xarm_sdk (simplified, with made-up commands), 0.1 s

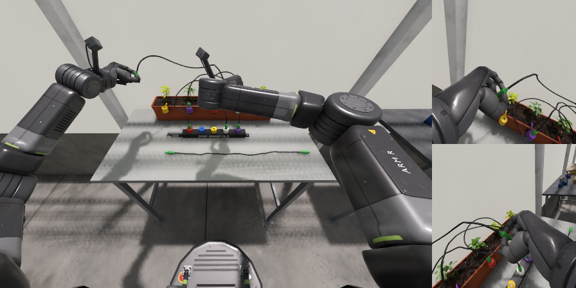R 649 -37 253, 78 21 -59, 37 -92 17, 0, tips 16 37 105, 18 59 107, 6 46 62, -10 43 56, -22 42 51. L 690 307 278, 60 -61 -52, -77 -63 -14, 1, tips 17 -36 105, 19 -57 108, 6 -46 63, -10 -43 56, -22 -42 50. Base. Head 0 45. Camera 105 2 533, 66 0 -75, 0 -100 0
right.set_servo_cartesian([649.3, -37.3, 253.2, 164.1, -52.4, 34.6])
right.set_gripper_position(0)
right.move_thumb(16.3, 37.2, 104.6)
right.move_index(18.5, 58.5, 107.4)
right.move_middle(6.4, 45.5, 62.2)
right.move_ring(-9.9, 43.4, 56.0)
right.move_little(-22.2, 41.8, 50.7)
left.set_servo_cartesian([690.0, 307.2, 277.6, -164.5, -57.4, -63.8])
left.set_gripper_position(4)
left.move_thumb(17.3, -35.9, 104.9)
left.move_index(18.7, -57.2, 107.6)
left.move_middle(6.4, -45.6, 62.7)
left.move_ring(-10.2, -43.2, 56.0)
left.move_little(-22.0, -41.9, 50.3)
base.move(0.0, 0.0, 0.0)
head.move(-0.1, 45.0)

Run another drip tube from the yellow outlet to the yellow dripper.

right.set_servo_cartesian([643.9, -14.0, 204.4, 167.1, -61.5, 27.6])
right.move_thumb(19.8, 54.2, 95.1)
right.move_index(24.0, 35.0, 89.9)
right.move_middle(6.4, 46.0, 60.7)
right.move_ring(-9.9, 44.4, 54.1)
right.move_little(-22.2, 42.8, 49.2)
left.set_servo_cartesian([709.9, 285.0, 250.8, -166.0, -66.8, -58.5])
left.set_gripper_position(0)
left.move_thumb(21.8, -62.8, 86.0)
left.move_index(26.2, -26.9, 78.7)
left.move_middle(6.4, -45.6, 62.3)
left.move_ring(-10.3, -43.3, 56.1)
left.move_little(-21.4, -41.3, 49.7)
base.move(0.0, 0.1, 0.0)
